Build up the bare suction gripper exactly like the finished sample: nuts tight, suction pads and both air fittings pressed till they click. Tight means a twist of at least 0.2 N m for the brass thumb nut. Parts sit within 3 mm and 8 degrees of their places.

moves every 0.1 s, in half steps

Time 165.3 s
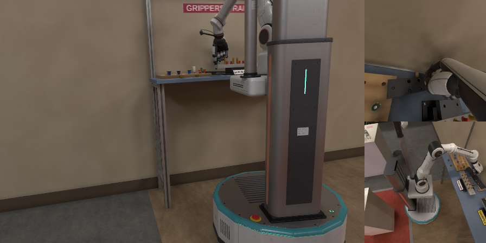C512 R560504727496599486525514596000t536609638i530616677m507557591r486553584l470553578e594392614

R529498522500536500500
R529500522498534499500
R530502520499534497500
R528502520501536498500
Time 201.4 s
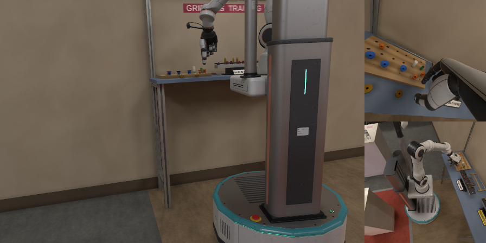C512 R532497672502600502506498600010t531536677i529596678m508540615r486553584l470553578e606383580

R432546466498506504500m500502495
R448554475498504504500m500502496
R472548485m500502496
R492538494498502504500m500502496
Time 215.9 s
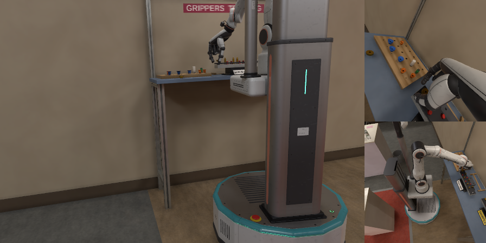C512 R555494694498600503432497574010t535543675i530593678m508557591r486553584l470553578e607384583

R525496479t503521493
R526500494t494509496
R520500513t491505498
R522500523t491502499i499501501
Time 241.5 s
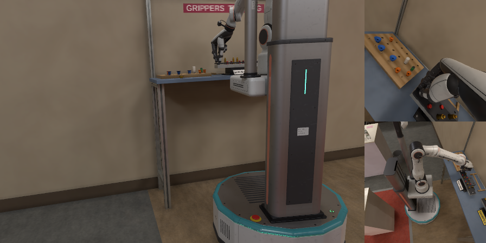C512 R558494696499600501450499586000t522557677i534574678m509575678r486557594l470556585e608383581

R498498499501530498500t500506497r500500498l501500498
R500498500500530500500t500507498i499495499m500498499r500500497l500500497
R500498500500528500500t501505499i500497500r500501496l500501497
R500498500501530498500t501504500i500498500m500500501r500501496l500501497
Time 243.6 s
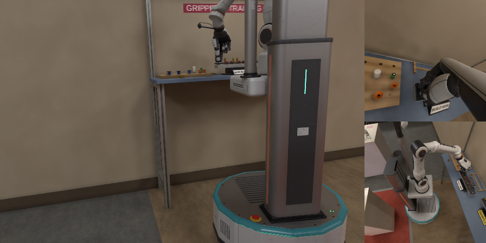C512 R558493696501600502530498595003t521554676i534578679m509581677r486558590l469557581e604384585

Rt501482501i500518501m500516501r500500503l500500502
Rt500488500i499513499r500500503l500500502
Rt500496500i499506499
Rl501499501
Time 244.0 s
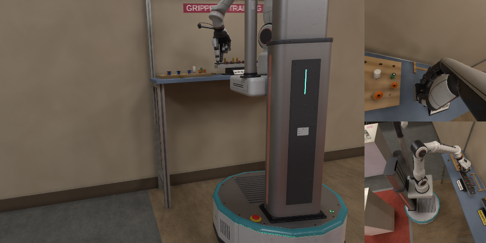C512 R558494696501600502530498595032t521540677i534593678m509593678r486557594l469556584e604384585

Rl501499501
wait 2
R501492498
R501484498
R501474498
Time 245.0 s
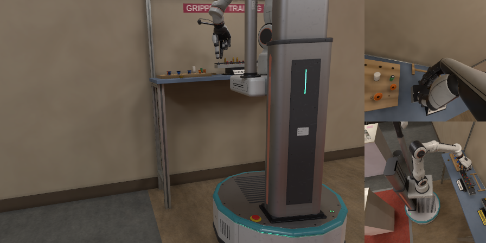C512 R558488696501600502530498595032t521540677i534593678m509593678r486557594l470556584e606384583

R501498498500494500500t500501500m500499500
R503498499500486500500
R503498499500474500500
R503500499500468500500
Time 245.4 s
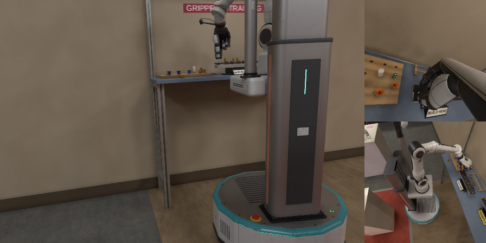C512 R558488696501600501517498599031t521541677i534593678m509592678r486557594l470556584e607383581

R503500499502470501500
R501498498501474503500
R503498499501478503500
R503498499502480501500
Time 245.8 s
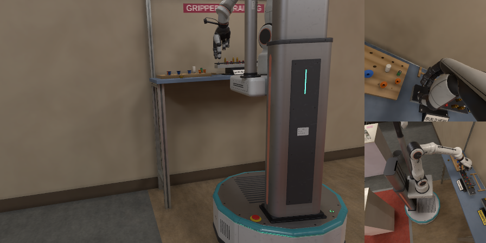C512 R558488696500600502497498600030t521541677i534593678m509592678r486557594l470556584e609383578

R503500499500480500500
R501498498500480500500
R502498501499480502500
R503500499501480503500
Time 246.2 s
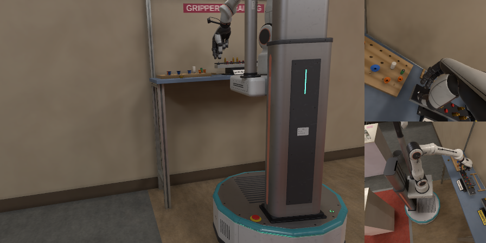C512 R558488696500600502482499598030t521541677i534593678m509592678r486557594l470556584e609383577

R503500499501480503500
R501498498500480500500
R503498499500480500500
R503500499500480500500
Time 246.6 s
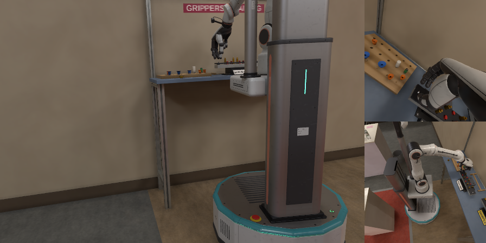C512 R558489696500600502467498594030t521541677i534593678m509592678r486557594l470556584e609383577

R503500499499480502500
R502498501499478502500
R501500498501478503500
R501500498502480501500
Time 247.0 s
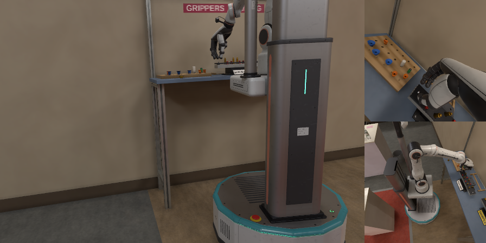C512 R558489696499600502452498588030t521541677i534593678m509592678r486557594l470556584e609383578

R503500499500480500500
R503500499500480500500
R503500499499480502500
R503498499499478502500
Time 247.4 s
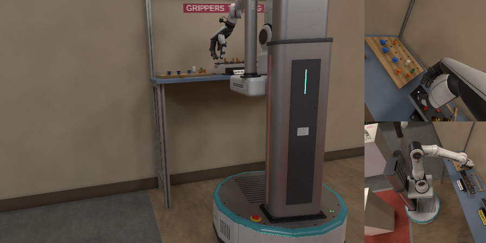C512 R558489696499600502439498579030t521541677i534593678m509592678r486557594l470556584e608383580

R503500499500472500500
R501504498500468500500
R500516500499478502500
R502526501499490502500
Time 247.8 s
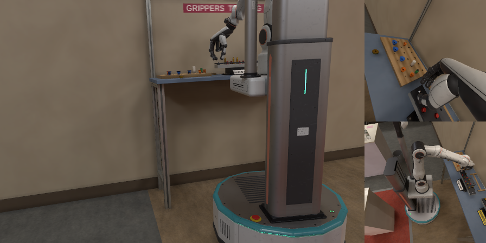C512 R558491696499600501425498567030t521541677i534593678m509592678r486557594l470556584e607384585

R503520499
hold
hold
hold
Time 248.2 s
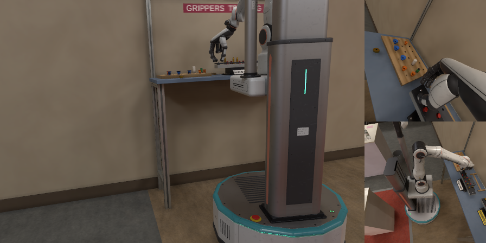C512 R558493696498600501425498566030t521541677i534593678m509592678r486557594l470556584e607384586

R501502498t500502500i500497500m500497500
Rt500505500i500495500m500495500
R502502496i500495500m500495500
Rt500504500i500494500m500495500
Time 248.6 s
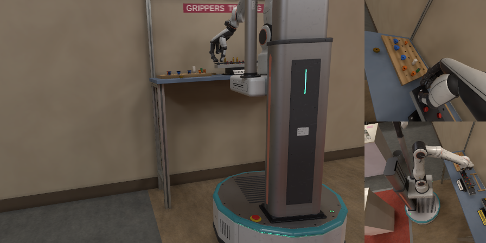C512 R558494696498600501425498566021t522545677i534588678m509588678r486557594l470556584e607384586

Rt500504500i500494500m500495500
R500498500500502500500t500504500i500494500m500495500
R500498500500516500500t500504500i500494500m500495500
R501498498500530500500t500504500i500494500m500495500
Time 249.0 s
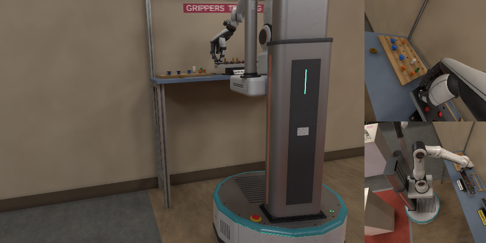C512 R558494696499600501431498572010t522550677i534580678m509581678r486557594l470556584e607384585

R503500499501536498500t500504500i500494500m500495500
R501500498501536498500t500504500i500494500m500494500
R500498500500534500500t499504500m500494500
R501498498500532500500t499504500
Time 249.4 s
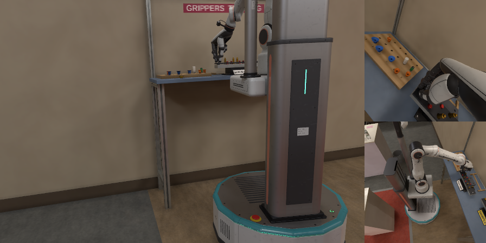C512 R558494696499600501452499588000t521554677i534574679m509574678r486557594l470556584e608383581

R501498498501530498500t500505500
R500498500501530498500t500505500
R500498500501528498500t501508497i499494498m500495498r500500499l501500499
R501498498501530498500t501505497i499495498m500496498r500500497l501500498
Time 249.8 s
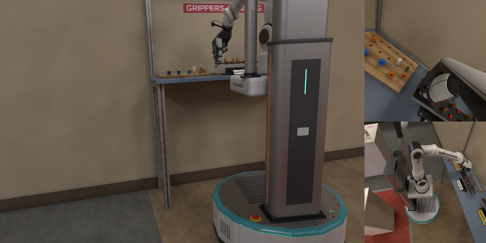C512 R558494696499600501473499596000t521557677i534572678m509572678r486557593l470556584e608383579

R501498498501532498500t501506498i499495499m499495499l500500497
R500498500501534498500t501503499i500498499m499498499r500500496l500501497
R502500501501536498500i500501500m500500499r500501496l500501497
R502498501501538498500m500501499
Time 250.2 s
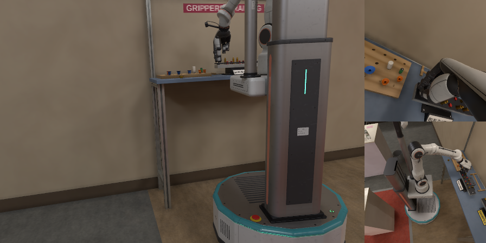C512 R558494696500600502499498600000t521557676i534571678m509572677r486558589l469557580e608383580

R503498499501538498500i499498500m500498500r500501498l501500498
R501498498499538497500m500497500r500501498
R501500498498538499500
R500500500498530499500i500500499m500500499
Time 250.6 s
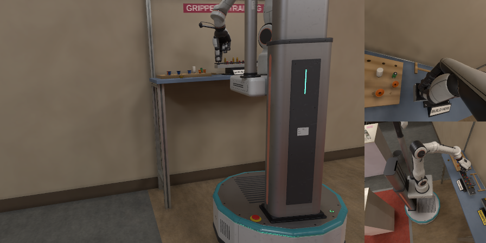C512 R558493696500600502527498596000t521557676i533571678m509571678r486559587l470557579e606384583

R503500499499514497500
Rr500500501l500500501
Ri500497499m500497499r499500500l500501500
Ri499499500m500499500
Rt500501500i500501500m500501500l501500500
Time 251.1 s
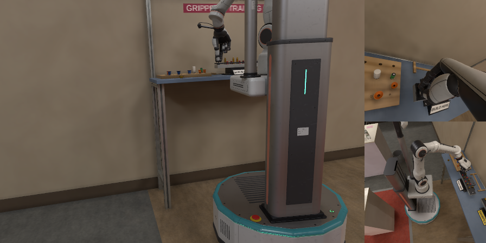C512 R558493696501600502530498595000t521557676i534572678m509572678r485559587l469557579e604384585

Rt500494500i501511501m500510500r500500502l501499502
Rt500485501i501516501m500515501r500500503l500500502
Rt500483500i500517501m500519500l500500504
Ri499513499m500513500r500500503
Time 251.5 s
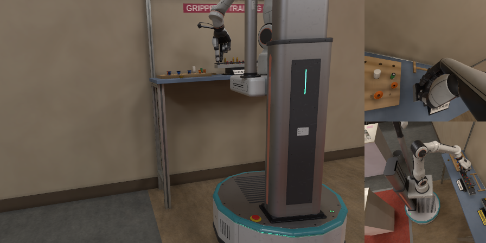C512 R558493696501600501530498595024t521543677i534589679m509589678r485559590l469557582e604384585

Ri499507499r500500503
Rt500498500l501499501
Rr500499502l501499501
R501494498
R501488498l501499501
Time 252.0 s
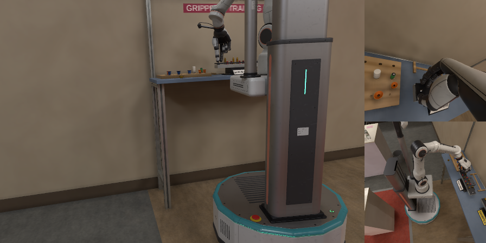C512 R558493696501600501530498595032t521540676i533593678m509593678r486558593l470556584e604384585

R502478501
R502472501r500500501
R503474499
hold
